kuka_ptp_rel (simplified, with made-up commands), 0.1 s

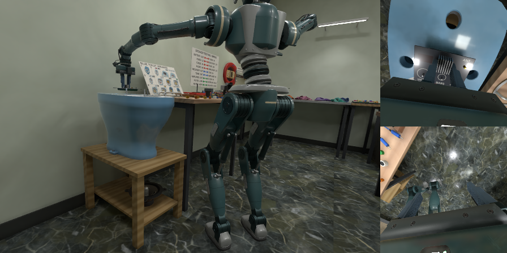R joints -22 122 24 126 114 -72 45, 348 -296 1025, 0 0 -100, 0 -100 0, 110. L joints 60 71 -66 56 85 -81 17, 433 624 860, 0 0 -100, 56 -83 0, 30. Torso joints 392. Base. Camera -878 643 846, 93 -33 -18, -33 -94 5

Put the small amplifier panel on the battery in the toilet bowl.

R: PTP_REL {A1 -0.16, A2 -0.02, A3 -0.09, A4 0.07, A5 -0.20, A6 0.19, A7 0.07}
L: PTP_REL {A1 1.19, A2 -0.19, A3 -3.30, A4 -0.65, A5 1.52, A6 1.64, A7 -0.19}
L: GRIP(14.2)
SET_torso({t1 1.4})
